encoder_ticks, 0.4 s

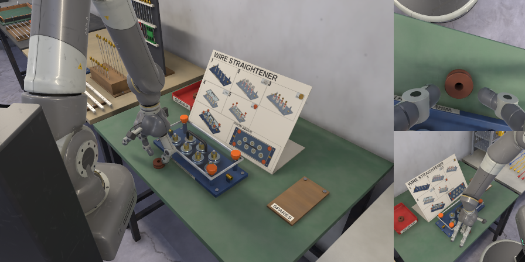R joints 5 25 -6 137 2 22 -83, 415 -67 50, 0 0 -100, 51 86 0, 44, tips 0 -35 175, 30 125 157, 0 33 178, -30 125 157. Torso joints 766. Base. Camera -335 -333 725, 79 14 -60, 14 -99 -4
2108,2331,1981,3602,2072,2297,1108,44,0,-35,175,30,125,157,0,33,178,-30,125,157,766,0,0,2048

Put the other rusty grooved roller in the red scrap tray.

2111,2335,1985,3602,2075,2290,1109,44,0,-35,175,30,124,157,0,33,178,-30,124,157,765,0,0,2048
